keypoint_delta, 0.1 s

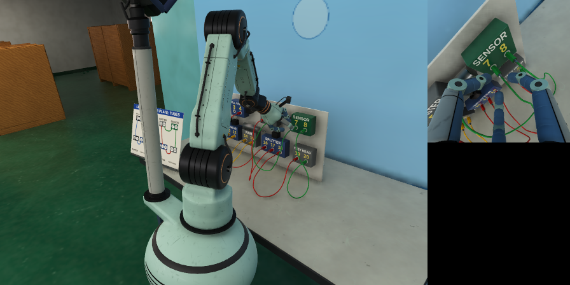R 286 457 1141, 67 66 33, -32 67 -67, 35, tips 0 -24 147, 23 14 148, -23 14 147. Base. Camera 738, -3 41 91, 100 7 0

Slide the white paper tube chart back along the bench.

R488485488481504520495496522t500501500i498498499m502498500
